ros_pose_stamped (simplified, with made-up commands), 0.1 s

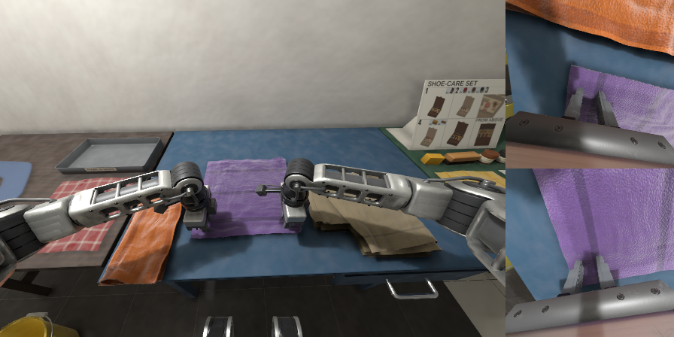R 380 -105 798, 0 0 -100, 100 4 0, 24. L 368 143 799, 0 0 -100, 100 4 0, 24. Base. Head 0 45. Camera 121 0 1287, 71 0 -71, 0 -100 0
right_pose: {position: {x: 0.3801, y: -0.1052, z: 0.7985}, orientation: {x: -0.693, y: -0.721, z: -0.001, w: 0.001}}
right_gripper: {position: 0.0243}
left_pose: {position: {x: 0.3676, y: 0.1434, z: 0.7993}, orientation: {x: 0.692, y: 0.722, z: -0.001, w: 0.001}}
left_gripper: {position: 0.0244}
base: {forward: 0.0000, left: 0.0000, turn_left: 0.000}
head: {pan: 0.000, tilt: 0.787}

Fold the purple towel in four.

right_pose: {position: {x: 0.3883, y: -0.1051, z: 0.8134}, orientation: {x: -0.693, y: -0.721, z: 0.000, w: -0.002}}
right_gripper: {position: 0.0262}
left_pose: {position: {x: 0.3769, y: 0.1444, z: 0.8141}, orientation: {x: 0.692, y: 0.722, z: -0.002, w: 0.001}}
left_gripper: {position: 0.0262}
base: {forward: 0.0001, left: 0.0000, turn_left: 0.000}
head: {pan: 0.000, tilt: 0.786}
